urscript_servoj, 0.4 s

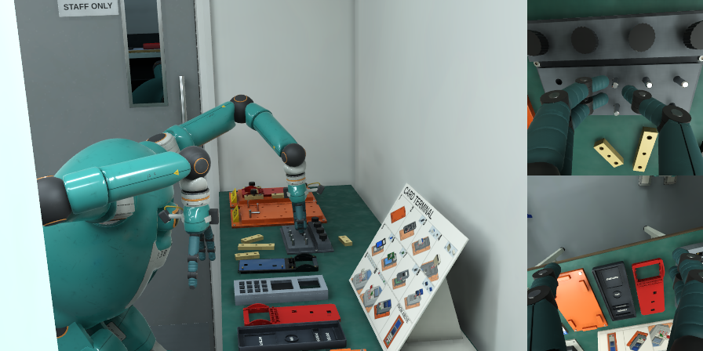R joints 121 120 -78 134 114 -93 -49, 326 -368 171, 0 1 -100, 0 100 1, 126, tips 0 -75 146, 12 74 147, -12 74 147. L joints 129 78 -110 111 -83 68 -28, 502 263 45, 7 6 -100, 10 -99 -6, 15, tips 0 17 145, 12 -15 147, -12 -15 146. Torso joints 383. Base. Camera 640 -1674 720, -12 96 -25, 99 12 -4
servoj([2.1190, 2.0968, -1.3695, 2.3315, 1.9860, -1.6233, -0.8510]) # right
rq_move(0) # right
set_thumb([0.000, -0.075, 0.146]) # right
set_index([0.012, 0.074, 0.147]) # right
set_middle([-0.012, 0.074, 0.147]) # right
servoj([2.2571, 1.3546, -1.9265, 1.9405, -1.4508, 1.1849, -0.4912]) # left
rq_move(225) # left
set_thumb([0.000, 0.017, 0.145]) # left
set_index([0.012, -0.015, 0.147]) # left
set_middle([-0.012, -0.015, 0.146]) # left
set_torso([0.383])
set_base([0.000, 0.000, 0.0000])

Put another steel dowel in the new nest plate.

servoj([2.2433, 1.3511, -1.9289, 1.9423, -1.4648, 1.1707, -0.4851]) # left
rq_move(224) # left
set_index([0.012, -0.016, 0.147]) # left
set_middle([-0.012, -0.016, 0.146]) # left
